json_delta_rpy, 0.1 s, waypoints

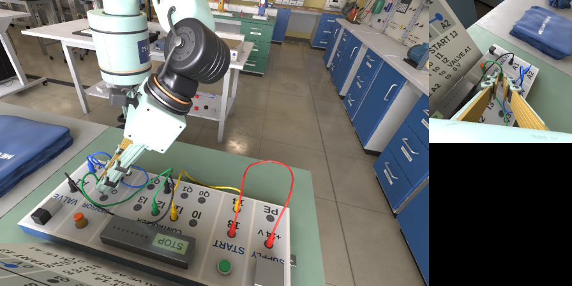R 518 -886 893, -52 -26 -81, -45 89 -1, 11. Camera 808 -1166 1279, -15 78 -61, 97 25 8

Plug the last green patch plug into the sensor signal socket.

{"arm": {"position": {"x": 0.1, "y": 0.0, "z": -7.6}, "rotation": {"roll": -0.1, "pitch": 0.1, "yaw": 0.1}, "grip": 0.00}}
